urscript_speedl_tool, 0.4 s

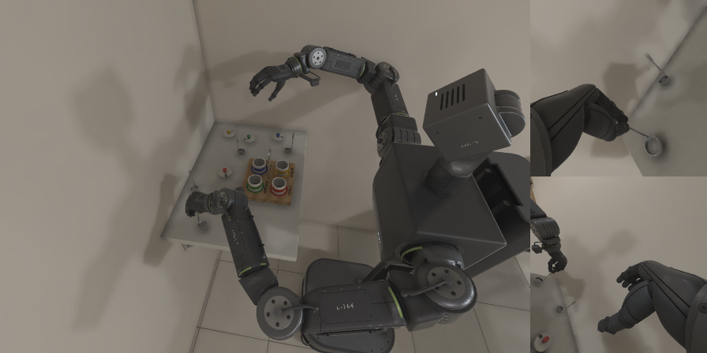R -3 453 729, -58 80 -16, -66 -57 -48, 67, tips 13 0 105, 18 79 105, 3 79 105, -10 79 103, -23 79 90. L -215 697 443, -30 95 5, 84 29 -46, 1, tips 13 -31 104, 17 -42 105, 3 -46 105, -10 -40 102, -23 -42 92. Camera 804, 1 77 64, 100 -1 0

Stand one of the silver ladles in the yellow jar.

speedl(in_tool([0.000, 0.000, 0.000, 0.00, 0.00, 0.00]), a=5) # right
rq_move(45) # right
set_thumb([0.000, 0.000, 0.000]) # right
set_index([0.000, 0.000, 0.000]) # right
set_middle([0.000, 0.000, 0.000]) # right
set_ring([0.000, 0.000, 0.000]) # right
set_little([0.000, 0.000, 0.000]) # right
speedl(in_tool([0.042, 0.008, -0.212, 0.00, 0.00, 0.00]), a=5) # left
rq_move(255) # left
set_thumb([-0.001, -0.001, 0.002]) # left
set_index([0.000, 0.005, 0.000]) # left
set_middle([0.000, 0.000, 0.000]) # left
set_ring([0.000, 0.000, 0.000]) # left
set_little([0.000, 0.002, 0.000]) # left
